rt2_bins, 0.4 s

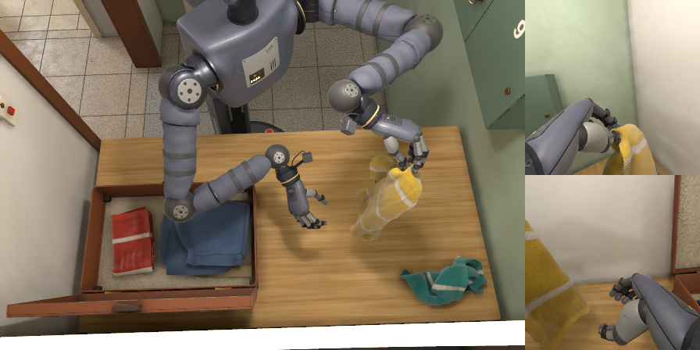R 513 -99 213, 61 46 -65, 64 -76 6, 51, tips 15 14 124, 21 80 125, 4 80 125, -12 81 122, -28 82 109. L 602 37 528, 66 -13 -74, -62 -65 -44, 0, tips 15 -45 123, 23 -58 126, 9 -60 128, -12 -49 122, -27 -51 110. Base. Camera 661 -430 1402, -28 21 -94, 65 76 -2

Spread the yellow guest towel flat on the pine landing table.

0 131 157 126 141 120 90 119 128 128 128 128 128 128 128 128 128 128 128 128 128 128 128 133 127 124 123 134 160 255 128 128 128 128 128 128 128 128 128 128 128 128 128 128 128 128 128 128
